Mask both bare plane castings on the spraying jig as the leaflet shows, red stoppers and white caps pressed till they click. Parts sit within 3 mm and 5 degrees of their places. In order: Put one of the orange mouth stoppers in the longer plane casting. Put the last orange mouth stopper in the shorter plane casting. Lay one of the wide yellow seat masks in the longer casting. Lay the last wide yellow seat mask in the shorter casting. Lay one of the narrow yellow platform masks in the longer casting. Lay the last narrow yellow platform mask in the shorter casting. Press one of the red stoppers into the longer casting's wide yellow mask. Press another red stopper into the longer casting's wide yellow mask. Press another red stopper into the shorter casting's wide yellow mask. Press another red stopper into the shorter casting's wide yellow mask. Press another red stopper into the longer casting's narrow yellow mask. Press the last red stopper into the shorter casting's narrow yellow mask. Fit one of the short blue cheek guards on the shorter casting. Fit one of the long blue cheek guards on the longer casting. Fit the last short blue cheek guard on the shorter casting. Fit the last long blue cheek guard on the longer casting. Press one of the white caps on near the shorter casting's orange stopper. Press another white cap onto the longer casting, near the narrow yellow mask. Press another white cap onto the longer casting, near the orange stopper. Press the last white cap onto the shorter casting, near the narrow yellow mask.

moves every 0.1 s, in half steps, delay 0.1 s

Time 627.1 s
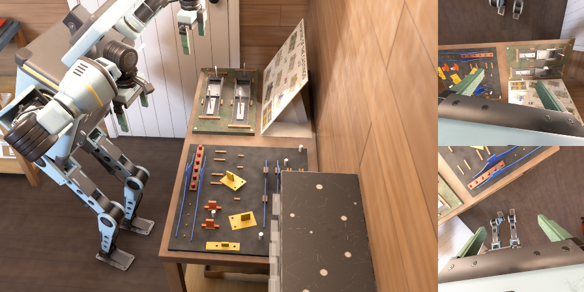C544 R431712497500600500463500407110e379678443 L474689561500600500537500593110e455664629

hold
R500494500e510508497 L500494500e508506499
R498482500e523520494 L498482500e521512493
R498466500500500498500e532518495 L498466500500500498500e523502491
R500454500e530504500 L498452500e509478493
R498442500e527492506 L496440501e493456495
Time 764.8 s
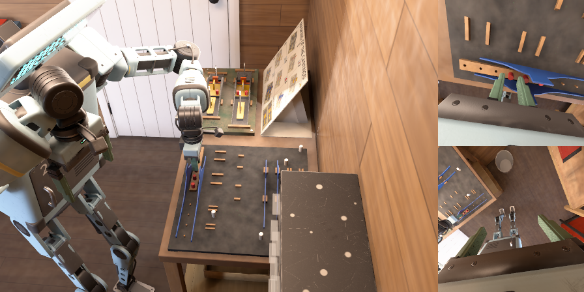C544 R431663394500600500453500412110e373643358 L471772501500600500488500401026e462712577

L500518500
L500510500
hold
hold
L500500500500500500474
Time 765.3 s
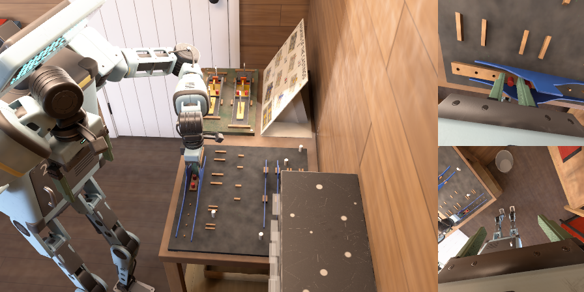C544 R431663394500600500453500412110e373643358 L471777501500600500488500401026e462714577

hold
hold
hold
hold
hold
L500486500
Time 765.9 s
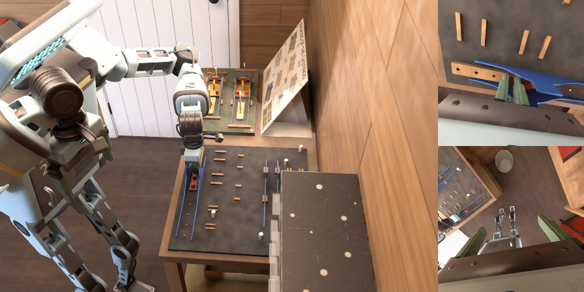C544 R431663394500600500453500412110e373643358 L471777501500600500488500401011e462714577

L500468502
L501446506
L502428512
L502422526
L504422540
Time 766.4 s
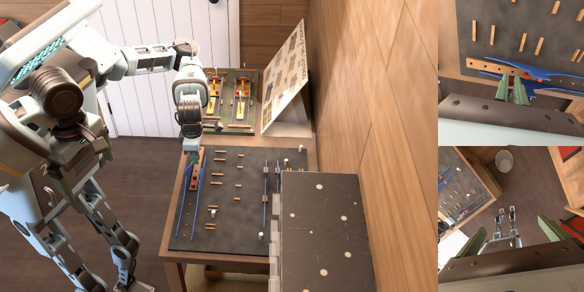C544 R431663394500600500453500412110e373643358 L471764502500600500488500401011e462710578

L504430556
L506438568
L507446584
L509452598
L508462604
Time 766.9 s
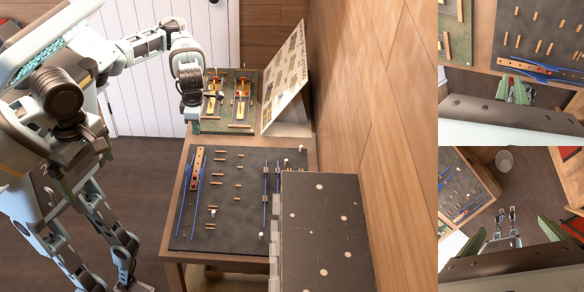C544 R431663394500600500453500412110e373643358 L473746521500600500488500401011e453696593

L508468608
L510476610e403440553
L510482610e409450538
L511488612e413456529
L509492614502498500500
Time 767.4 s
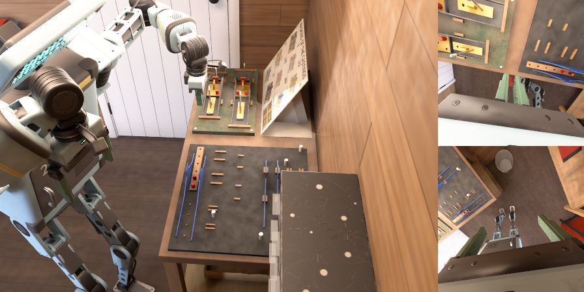C544 R431663394500600500453500412110e373644357 L475739550500600500488500401011e428679608

L509498612
L509504612
L510510610e452484505
L510520606e464494503
L508528596
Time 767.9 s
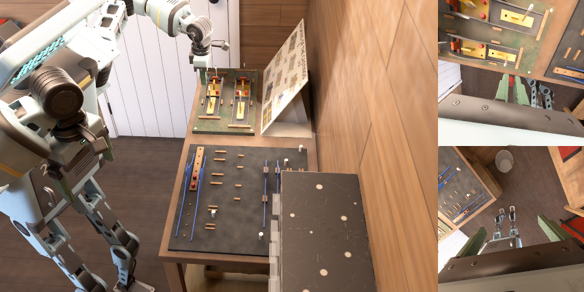C544 R431663394500600500453500412110e373643358 L478740580499600500489500401011e410671612

L508534582
L506544568
L505556558
L505566548
L504574538
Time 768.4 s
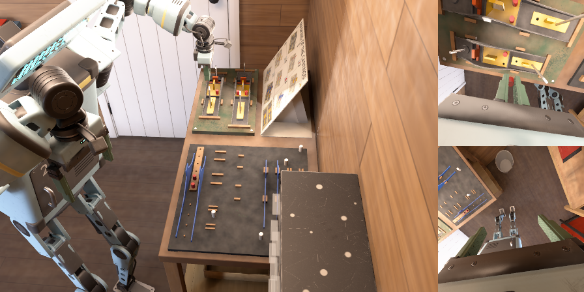C544 R431663394500600500453500412110e373644357 L480752600499600500489500401011e408671612

L503572522e520520501
L502562512e518520501
L501544504
L498526502
L500512500
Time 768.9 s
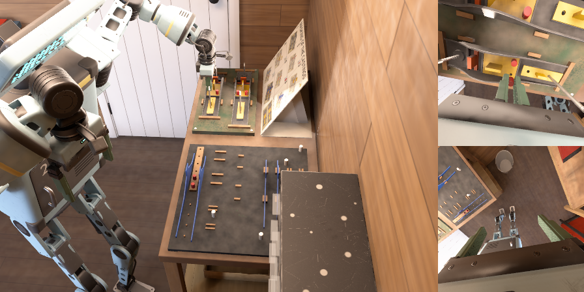C544 R431663394500600500453500412110e373643358 L480768605500600500489500401011e414675612

hold
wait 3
L500502500
L500506500
L500510500500498500500
L500512500
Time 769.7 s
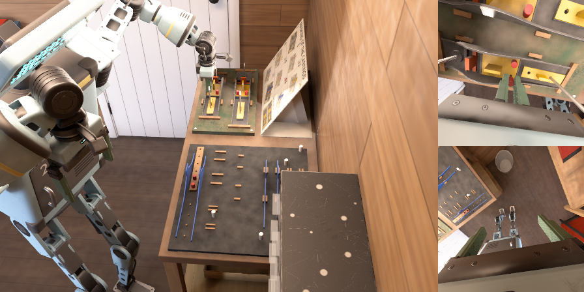C544 R431663394500600500453500412110e373643358 L480770605500600501489500401011e414675612

L500510500
L500510500
L500508500
hold
hold
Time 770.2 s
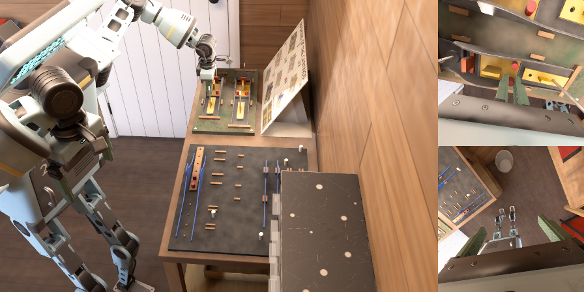C544 R431663394500600500453500412110e373643358 L480772605500600501490500401011e416676612

hold
L500502500
L500506500
L500510500
L500510500
L500514500
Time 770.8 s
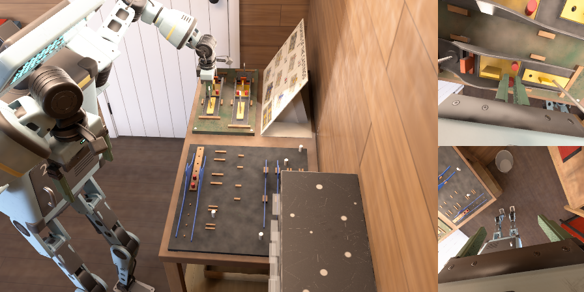C544 R431663394500600500453500412110e373643358 L480773605500600501490501401011e416676612

L500520500
L500524500
L502502502
hold
hold
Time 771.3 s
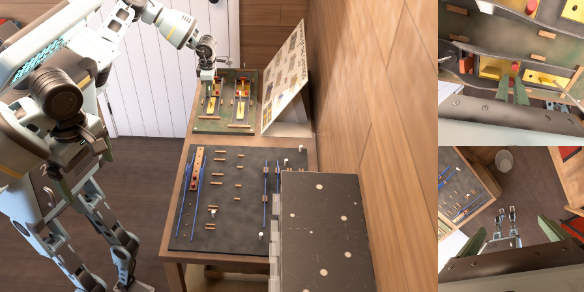C544 R431664394500600500453500412110e373644357 L480773605499600500490500401011e416676612

hold
hold
hold
L500496500
L500494500
hold
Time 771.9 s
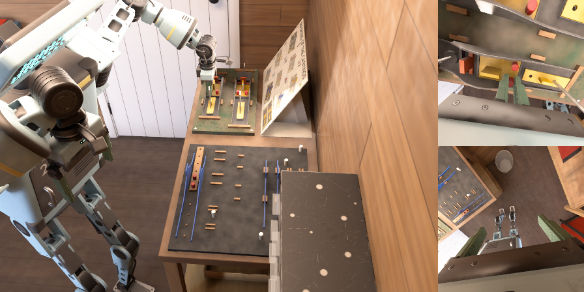C544 R431663394500600500453500412110e373643358 L480773605500600500490500401011e416676612

hold
L502496500500500500510
L502498500500500500508
hold
hold
L500496500
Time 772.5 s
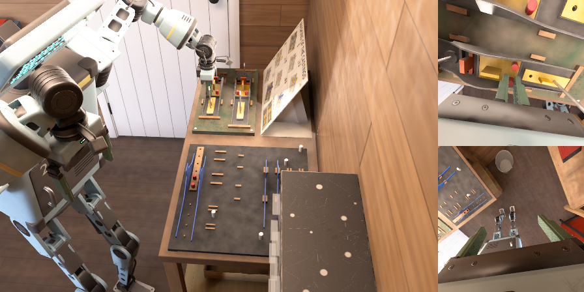C544 R431663394500600500453500412110e373643358 L480773605500600500490500401011e416676612

L498494500
L500486500
L500474498
L499450496
L499428494
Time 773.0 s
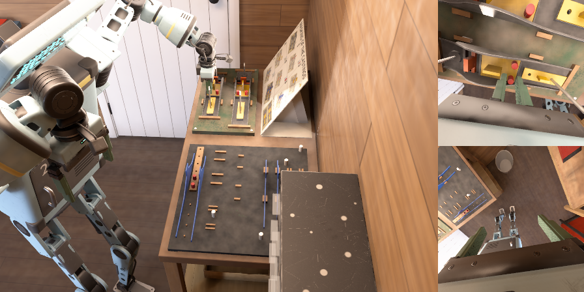C544 R431663394500600500453500412110e373643358 L480770604500600500490500401019e415675612

L498416486500502500500e470484502
L496418476e472488502
L496424462500504502500
L496432448498506502507
L494442432498506500500
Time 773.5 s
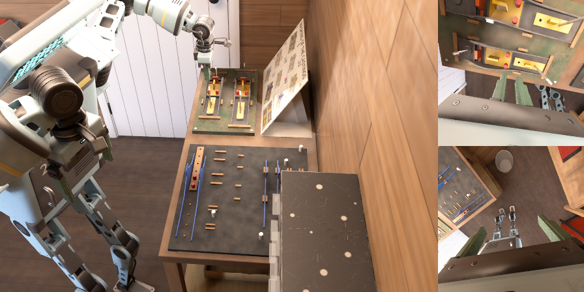C544 R431663394500600500453500412110e373643358 L480749599500600501488501401019e408670612

L492454418500506500500
L492466408500506500500e518506499
L493476398498506500500e532514497
L492486394498508500500e542518496
L490496390500508502500
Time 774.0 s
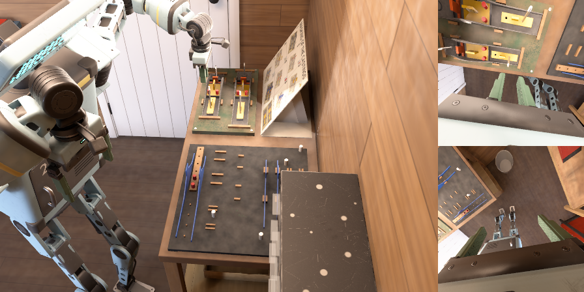C544 R431663394500600500453500412110e373643358 L478737577500600500482500402026e410670612

L490502392500506500500
L490510392498508500500
L490516390498508500500
L490518392500506502500
L490520392500508500500
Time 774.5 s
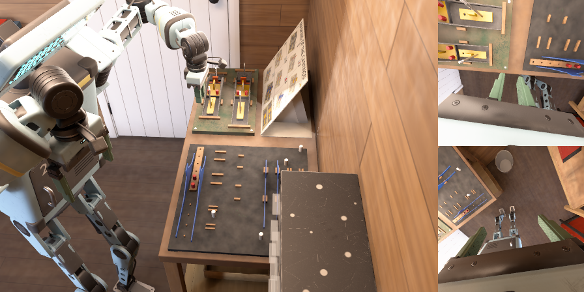C544 R431663394500600500453500412110e373643358 L475738547500600500475500403026e428678608

L490522394498508500500
L490524392498506500500
L490526392500506500500
L490530392500508500500e584562415
L490532396500508500500
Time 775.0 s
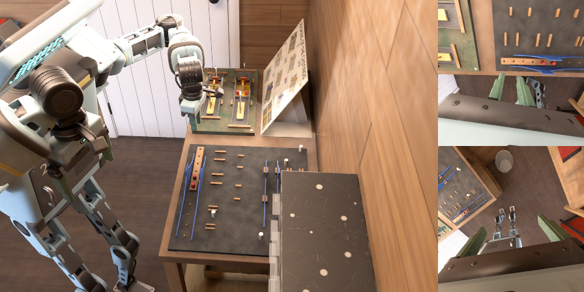C544 R431663394500600500453500412110e373643358 L472745518500600500469500405026e453696592

L491536400500508500500
L491542402500506500500
L491550410500504500500
L492554422
L496556444498502498500
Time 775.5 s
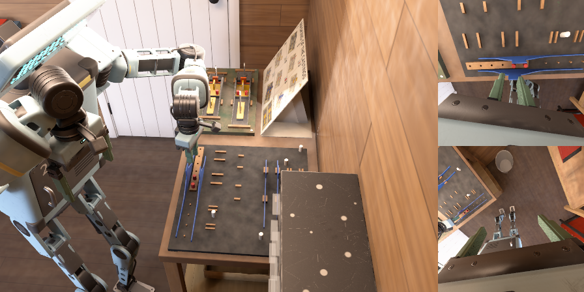C544 R431663394500600500453500412110e373643358 L469755492499600501463501407026e469711567

L497550466
L498538486
L499524494
L500512498
L500504500
